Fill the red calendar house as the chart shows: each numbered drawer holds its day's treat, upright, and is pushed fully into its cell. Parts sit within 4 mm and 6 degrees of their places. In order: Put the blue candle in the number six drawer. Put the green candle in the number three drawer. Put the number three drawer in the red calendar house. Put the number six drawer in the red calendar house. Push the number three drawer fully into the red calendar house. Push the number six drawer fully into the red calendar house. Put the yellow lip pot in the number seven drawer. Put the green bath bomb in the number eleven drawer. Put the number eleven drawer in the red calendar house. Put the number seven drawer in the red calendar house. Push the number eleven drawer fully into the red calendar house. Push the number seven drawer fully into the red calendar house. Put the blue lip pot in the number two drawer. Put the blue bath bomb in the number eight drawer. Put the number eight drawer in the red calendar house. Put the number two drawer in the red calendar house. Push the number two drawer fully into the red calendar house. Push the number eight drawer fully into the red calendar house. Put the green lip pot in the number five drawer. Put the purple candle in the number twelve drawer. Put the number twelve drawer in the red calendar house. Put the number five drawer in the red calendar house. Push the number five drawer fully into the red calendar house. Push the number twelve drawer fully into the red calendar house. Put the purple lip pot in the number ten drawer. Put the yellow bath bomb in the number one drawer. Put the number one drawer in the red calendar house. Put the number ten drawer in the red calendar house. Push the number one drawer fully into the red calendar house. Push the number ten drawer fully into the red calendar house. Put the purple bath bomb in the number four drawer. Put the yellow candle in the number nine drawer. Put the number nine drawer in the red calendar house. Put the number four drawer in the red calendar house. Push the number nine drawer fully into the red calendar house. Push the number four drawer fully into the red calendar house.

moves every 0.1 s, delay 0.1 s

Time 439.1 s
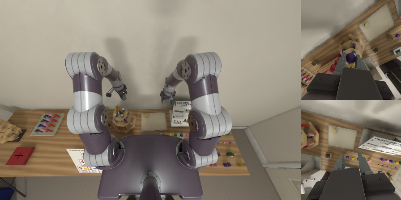C557 R530669357499600504592499540043e539554315 L447663363500600501571501430030e451553316 E500557

R453533509499496500500 L455471484
R454533510499496501500 L453486476
R455534510499496501500 L455503469
R457538509499496500500 L459516465
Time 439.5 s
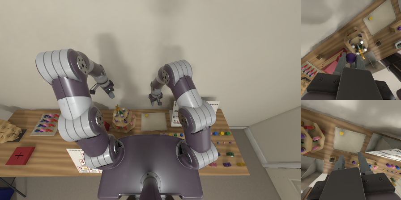C557 R511683361500600502589499545043e526568323 L429651357501600501571500430030e443547307 E500557

R465543507500496500500 L464527465
R473549506500497501500 L468534467
R483554504 L474542472
R491557502 L482548479
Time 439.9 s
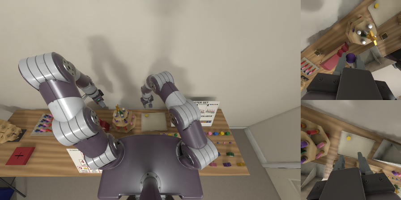C557 R496701365501600499587499550043e515587329 L413662344501600500571499430030e434549305 E500557

R497559501 L490554487
R500558500 L496556493
R501558500e499532501 L499557497e479542530
R501557500 L501556498
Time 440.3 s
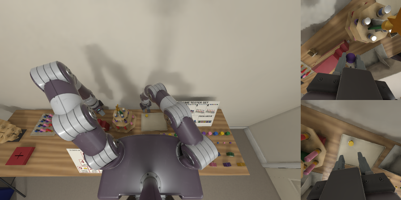C557 R493726365501600499587500550043e512610331 L408684338501600499571499430030e424563313 E500557

R502557498 L501552498
R502546498 L501541499
R501523499 L501523498
Re503516494 L502507498
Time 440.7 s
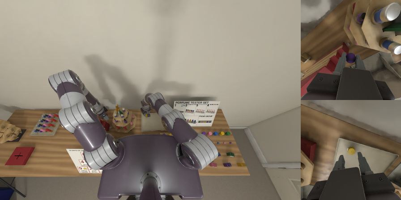C558 R493745365500600499587500550043e512630331 L408703337501600499571499430030e418579322 E500557

R501500500
hold
hold
hold
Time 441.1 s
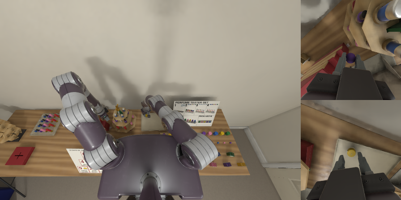C557 R493749365500600500587500550043e512633331 L408707337500600500571500430030e417581323 E500557

hold
hold
hold
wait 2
L502498499
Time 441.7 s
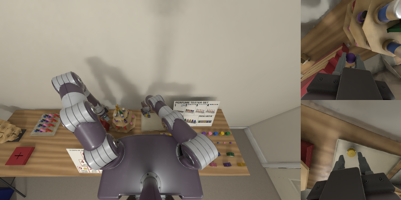C557 R493749365500600500587500550043e512633331 L408707337500600500571500430030e418581323 E500557

hold
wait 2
L501499498
hold
hold
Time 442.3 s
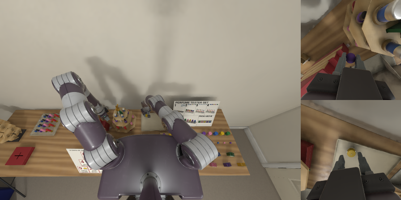C557 R493749365500600500587500550043e512633331 L408707337500600500571500430030e418581323 E500557

R502505499500499500500
R503511499
R503515499
R501499499
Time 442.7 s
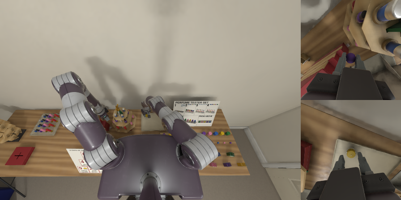C557 R494751365500600500586500551043e513636330 L408707337500600500571500430030e418581323 E500557

hold
hold
hold
hold
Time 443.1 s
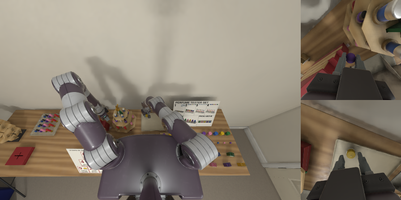C557 R494751365500600500586500551043e513636330 L408707337500600500571500430030e418581323 E500557

hold
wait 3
R501497499
R501487499
R502478499
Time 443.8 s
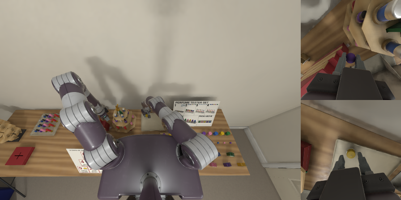C557 R494751365500600500586500551043e513636330 L408707337500600500571500430030e418581323 E500557

R501482499
hold
hold
hold
hold
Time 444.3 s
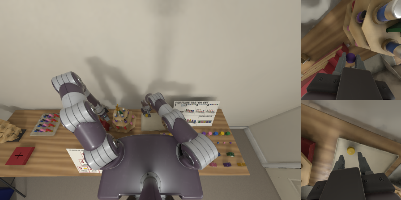C557 R494745365500600500586500551043e512628332 L408707337500600500571500430030e418581323 E500557

R501508501500501500500
R500516502
R501513500
hold
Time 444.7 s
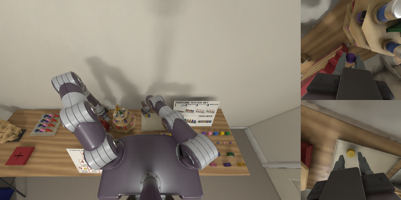C557 R494749366500600500587500550043e513633331 L408707337500600500571500430030e418581323 E500557

hold
hold
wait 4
R501505498
R501510497
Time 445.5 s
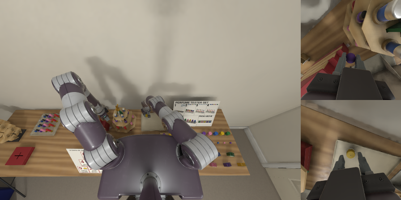C557 R494750366500600500587500550043e513635330 L408707337500600500571500430030e418581323 E500557

R501513498501499500500
R501499499500500500500
hold
hold
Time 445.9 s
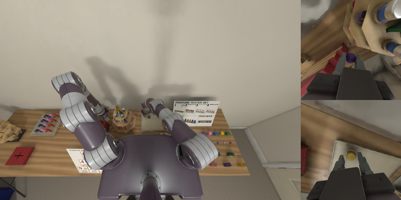C557 R494753365500600500587500550043e513639329 L408707337500600500571500430030e418581323 E500557

hold
hold
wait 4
R501498499
R501492499
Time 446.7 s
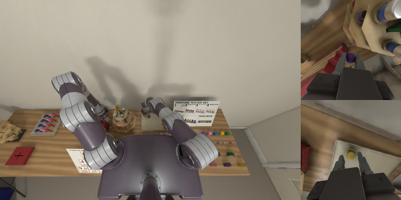C557 R494752365500600499587500550043e513638330 L408707337500600500571500430030e418581323 E500557

R501486498
R501483498
R501484499501499501500
R501489499
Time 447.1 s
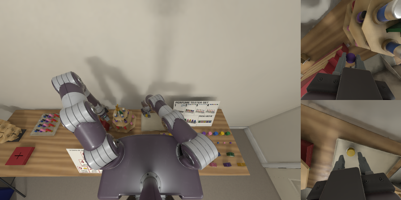C557 R494747365500600500587500550043e512632331 L408707337500600500571500430030e418581323 E500557

R502495499500500500500
hold
hold
hold
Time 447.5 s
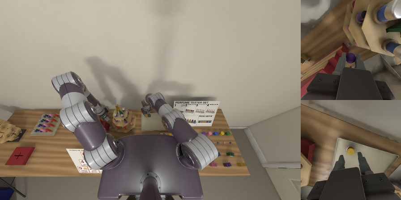C557 R494745365500600500586500550043e512628332 L408707337500600500571500430030e418581323 E500557

R500506499
R500512499
R501510499
hold
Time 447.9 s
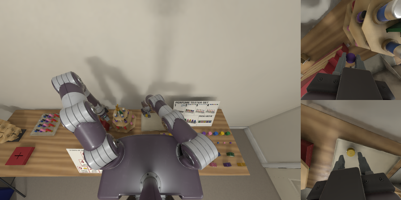C557 R494748365500600500586500550043e512632331 L408707337500600500571500430030e418581323 E500557

hold
hold
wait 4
R501505499
R501511499
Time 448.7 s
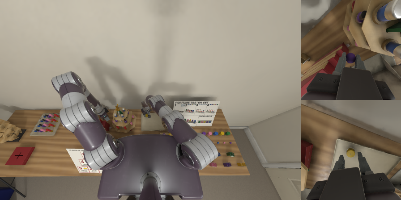C557 R494749365500600500586500550043e513633331 L408707337500600500571500430030e418581323 E500557

R501514499
R501513500
R501508499
hold
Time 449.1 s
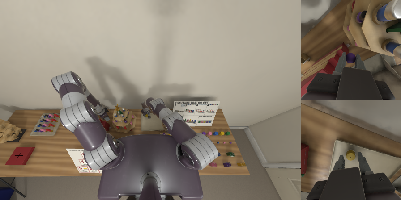C557 R494755365500600500586500550043e514640329 L408707337500600500571500430030e418581323 E500557

hold
R501499499500500500460
R501499499500500500460
R501499499500500500460
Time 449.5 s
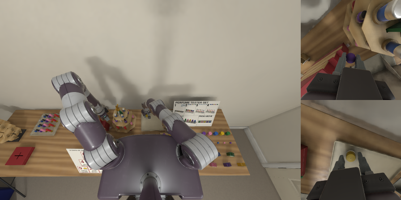C557 R494755365500600500586500550030e514642328 L408707337500600500571500430030e418581323 E500557

R501499499500500500490
R501499499500500500490
R501498499500500500490
hold
hold
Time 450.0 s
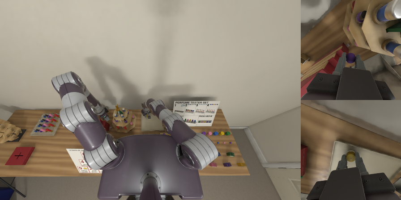C557 R494755365500600500586500550028e514642328 L408707337500600500571500430030e418581323 E500557

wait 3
R501484499 L501484499
R503467498501501500500 L500468500
R513457496500507500500 L500456499
R525457492499513499500 L500451499
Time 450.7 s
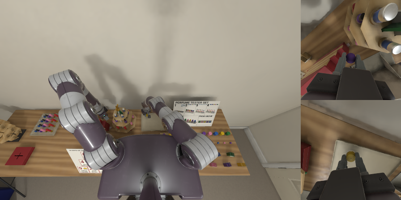C558 R494749365500600501587500550028e513633331 L408701337500600500571500430030e419576321 E500557

R536460491499519499500 L501454499
R544462490499522498500 L501463500
R548463490499524498500 L501478500
R547464490499525498500
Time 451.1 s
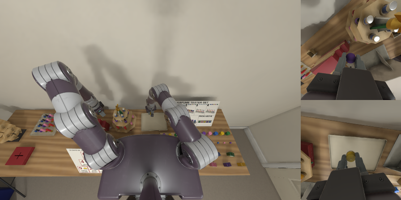C557 R507733363501600501596499527028e518610337 L407683338500600501571500430030e424561314 E500557

R547464490499525498500 L500498499
R547464490499525498500
R547465489499525498500
R548464489499525498500
